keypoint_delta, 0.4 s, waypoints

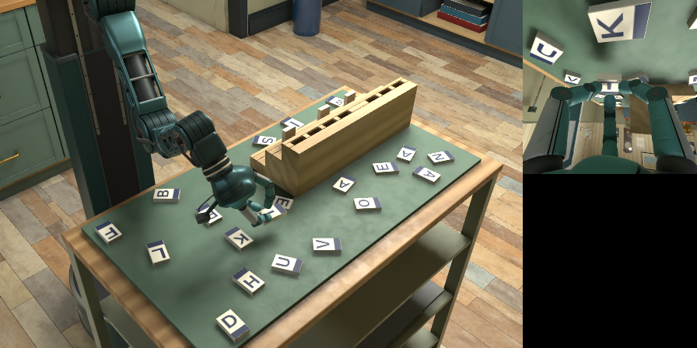R 8 840 915, 56 78 28, -11 -26 96, 20, tips 0 -23 153, 21 12 153, -7 4 147. Base. Camera 1776, 0 63 78, 100 0 0

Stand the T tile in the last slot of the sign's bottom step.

R477481563560440460576447421t500521489i474485484m510494493 B500500500
